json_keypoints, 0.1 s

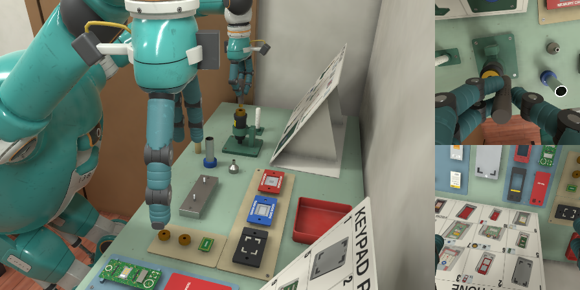R 491 -489 357, 0 0 -100, 0 100 0, 126, tips 0 -75 146, 12 74 147, -12 74 147. L 540 147 199, 4 -2 -100, -39 -92 0, 4, tips 0 10 145, 12 -12 146, -12 -10 146. Base. Camera 563 -793 552, -8 87 -49, 100 9 -1
{"right": {"points": [491.2, -489.2, 476.9, 491.2, -562.4, 357.0, 491.2, -416.3, 356.9], "thumb": [0.0, -74.9, 145.6], "index": [11.5, 73.7, 146.7], "middle": [-11.5, 73.6, 146.7]}, "left": {"points": [535.5, 148.9, 318.4, 535.4, 135.8, 198.5, 545.0, 158.0, 198.5], "thumb": [0.0, 10.3, 145.0], "index": [11.5, -11.8, 146.3], "middle": [-11.5, -10.2, 145.8]}, "base": [0.0, 0.0, 0.000]}

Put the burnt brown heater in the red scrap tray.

{"right": {"points": [491.0, -489.8, 476.9, 491.1, -562.8, 356.8, 491.1, -416.7, 356.9]}, "left": {"points": [525.0, 102.8, 324.8, 536.1, 86.7, 206.0, 544.2, 105.0, 206.0], "thumb": [0.0, -1.8, 139.4], "index": [11.5, -1.7, 142.4], "middle": [-11.5, -2.5, 142.4]}, "base": [-0.1, 0.1, 0.000]}
